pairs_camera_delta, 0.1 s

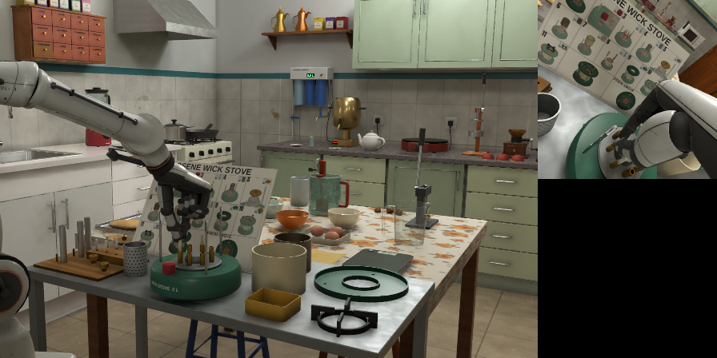R -216 132 1397, 1 98 19, 55 -17 82, 0, tips 23 55 177, 24 77 178, 9 63 89, -14 61 79, -31 59 72. Base. Camera 483, 1 -99 -15

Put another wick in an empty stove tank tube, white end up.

position x=+0 y=+8 z=+1 rotation rx=-0.1 ry=+0.0 rz=+0.1 thumb thumb_x=+3 thumb_y=+16 thumb_z=-5 index index_x=+2 index_y=-15 index_z=-6 middle middle_x=+0 middle_y=-1 middle_z=+1 ring ring_x=+0 ring_y=+0 ring_z=-1 little little_x=+1 little_y=-1 little_z=+1 | base forward=+0 left=+0 turn_left=+0.0
